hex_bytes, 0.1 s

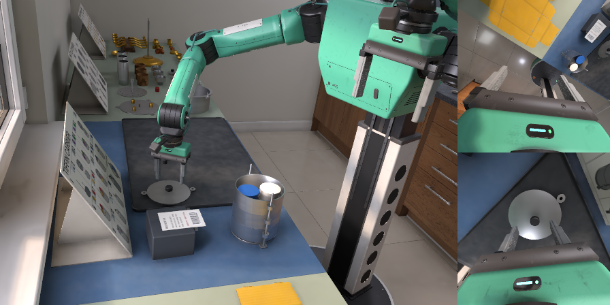R -114 678 1118, 1 100 0, -97 1 22, 68. L 295 217 668, 0 100 0, -60 -1 80, 110. Base. Camera 1504, 5 46 89, 99 -10 0

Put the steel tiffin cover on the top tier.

7FC8098118027F37FFA2D800800800800800800000800800800
